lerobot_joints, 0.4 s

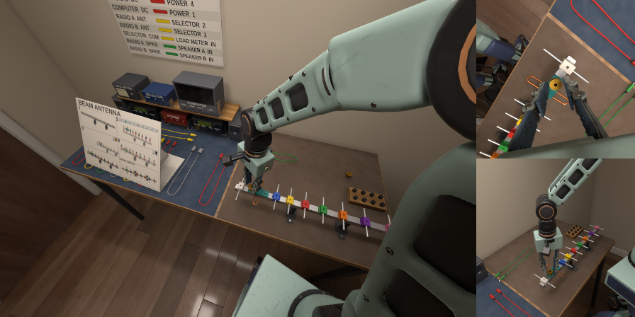R joints -39 17 15 122 -7 42 81, 273 309 136, 0 0 -100, 40 92 0, 32. Torso joints 345. Head 33 52. Camera -16 177 675, 52 34 -78, 55 -84 0
{"j1.pos": -38.6, "j2.pos": 17.0, "j3.pos": 15.1, "j4.pos": 121.9, "j5.pos": -6.7, "j6.pos": 41.9, "j7.pos": 81.3, "grip.pos": 24, "t1.pos": 345.1, "pan.pos": 33.2, "tilt.pos": 51.5}

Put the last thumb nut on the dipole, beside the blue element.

{"j1.pos": -31.7, "j2.pos": 13.1, "j3.pos": 14.5, "j4.pos": 120.1, "j5.pos": -4.7, "j6.pos": 47.2, "j7.pos": 67.7, "grip.pos": 26, "t1.pos": 345.1, "pan.pos": 33.1, "tilt.pos": 51.5}
